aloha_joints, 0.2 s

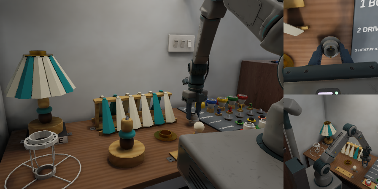R joints -3 50 -9 100 14 31 -28, 584 -34 828, 1 -1 -100, 23 -97 1, 41. Torso joints 569. Base. Camera -206 389 1157, 94 -21 -26, -21 -98 2
[-0.059, 0.878, -0.164, 1.743, 0.239, 0.534, -0.484, 0.37, 0.569, 0.000, 0.000, 0.000]

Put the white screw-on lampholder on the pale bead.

[-0.064, 0.844, -0.169, 1.753, 0.230, 0.558, -0.485, 0.35, 0.569, 0.000, 0.000, 0.000]
